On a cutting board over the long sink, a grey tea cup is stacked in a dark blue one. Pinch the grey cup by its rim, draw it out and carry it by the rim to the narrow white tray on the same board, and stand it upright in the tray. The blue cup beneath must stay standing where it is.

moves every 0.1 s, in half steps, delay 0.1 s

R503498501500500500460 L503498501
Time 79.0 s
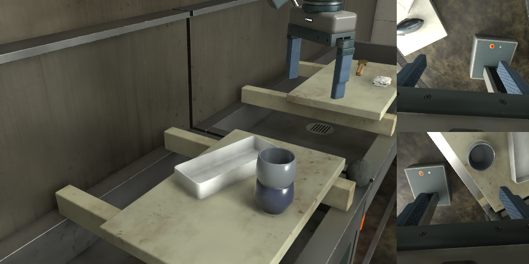C526 R546557412500600500457500590110e612483471 L622573224500600500457500590110e699472236

R500506500500502500460
R496518502499506498460
R487544501496514495460
R479572503492524493460
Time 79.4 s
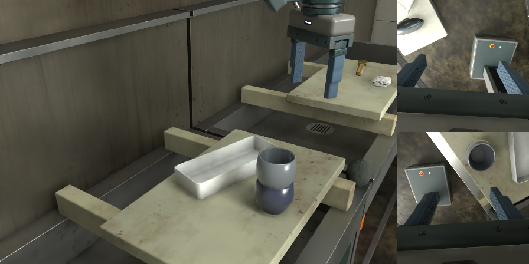C526 R546558412501600500459500591072e612484472 L622573224500600500457500590110e699472236

R471596504491530489461
R468610506490536487500
R467610504491536489500
R472602502491534491500
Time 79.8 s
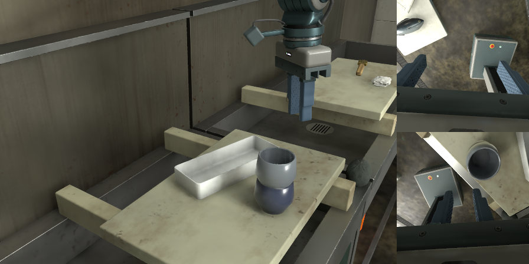C526 R541573412506600494475507596030e602493476 L622573224500600500457500591110e699472236

R480582500492526493500
R489558501493518494500
R494534501497512497500
hold
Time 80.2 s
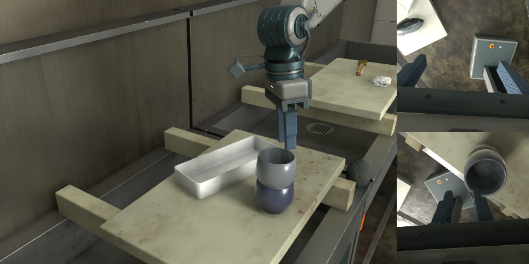C526 R537587413510599489489512599030e594503479 L622573224500600500457500591110e699472236

hold
hold
hold
hold
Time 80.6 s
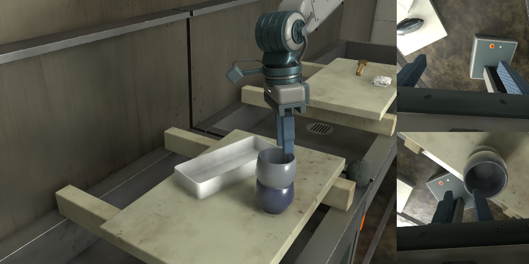C526 R537588413510599489491512599030e593504479 L622573224500600500457500590110e700472236

hold
R505496502
hold
hold
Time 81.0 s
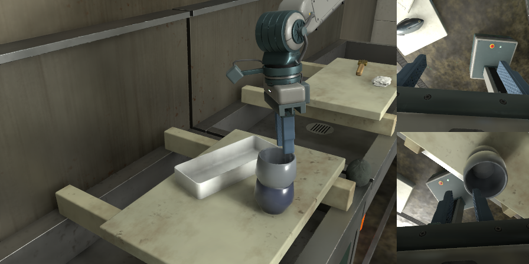C526 R537588413510599489491512599030e593504479 L622573224500600500457500590110e699472236

R504496500
hold
hold
R502498499
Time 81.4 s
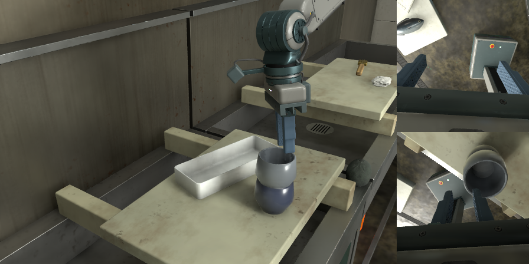C526 R537588413510599489491512599030e594504479 L622573224500600500457500591110e699472236

R499510498
R497526497
R497542497
R497552499
